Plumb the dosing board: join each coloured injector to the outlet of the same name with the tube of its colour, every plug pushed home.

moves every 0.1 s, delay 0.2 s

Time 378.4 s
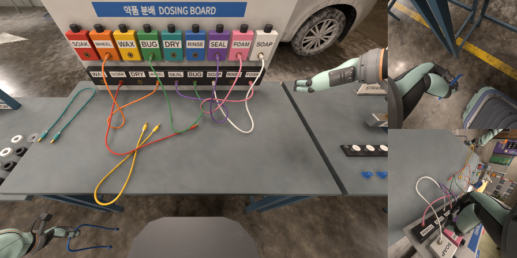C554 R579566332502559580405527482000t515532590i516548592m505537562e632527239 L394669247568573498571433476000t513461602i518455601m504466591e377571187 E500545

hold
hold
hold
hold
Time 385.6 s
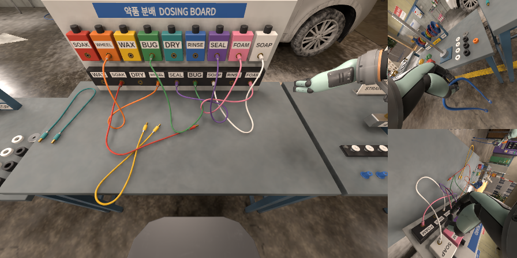C554 R579567333502560580405527482000t515532590i516548592m505537562e632527239 L317607223503600496554495416000t514461602i518455601m504467590e389569170 E500545

L500498499
hold
hold
hold
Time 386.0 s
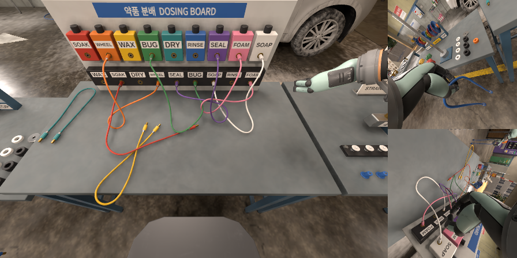C554 R579567333502559580405527482000t515532590i516548592m505537562e632527239 L317607223503600496555495416000t514461602i518455601m504467590e390569170 E500545

hold
hold
hold
hold
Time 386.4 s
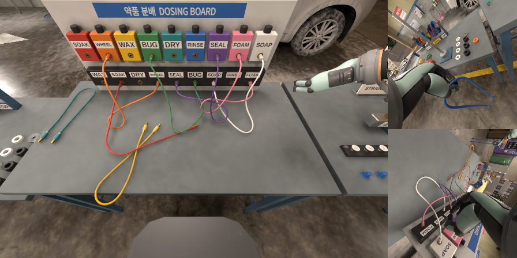C554 R579567333502559580405527482000t515532590i516548592m505537562e632527239 L317607223503600496555495416000t514461602i518455601m504467590e390569170 E500545

hold
hold
hold
hold
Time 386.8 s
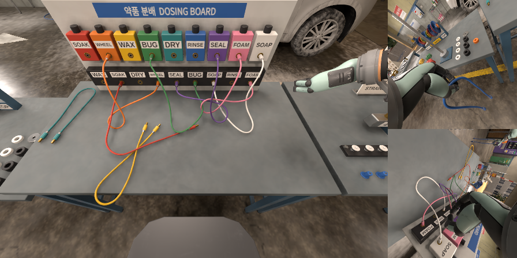C554 R579567333502559580405527482000t515532590i516548592m505537562e632527239 L317607223503600496555495416000t514461602i518455601m504467590e390569170 E500545

hold
hold
hold
hold
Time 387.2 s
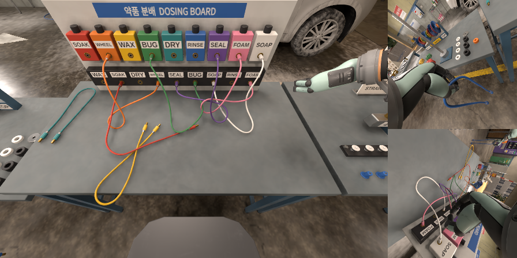C554 R579567333502559580405527482000t515532590i516548592m505537562e632527239 L317607223503600496555495416000t514461602i518455601m504467590e390569170 E500545

hold
hold
hold
hold
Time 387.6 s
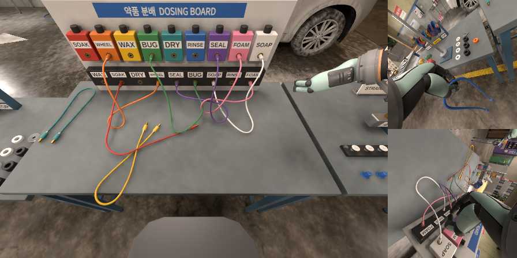C554 R579567333502559580405527482000t515532590i516548592m505537562e632527239 L317607223503600496555495416000t514461602i518455601m504467590e390569170 E500545

hold
hold
hold
hold
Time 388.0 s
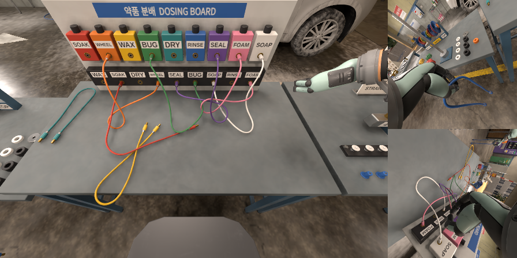C554 R579567333502559580405527482000t515532590i516548592m505537562e632527239 L317607223503600496555495416000t514461602i518455601m504467590e390569170 E500545

hold
hold
hold
hold
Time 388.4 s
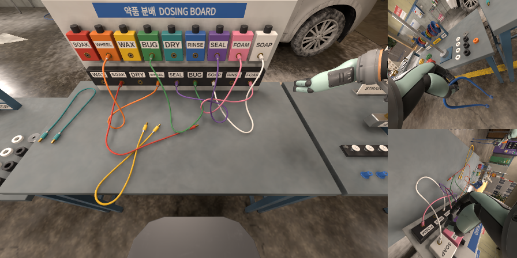C554 R579567333502559580405527482000t515532590i516548592m505537562e632527239 L317607223503600496555495416000t514461602i518455601m504467590e390569170 E500545

hold
hold
hold
R507503501500504500500 L502482503500504500500e496500504
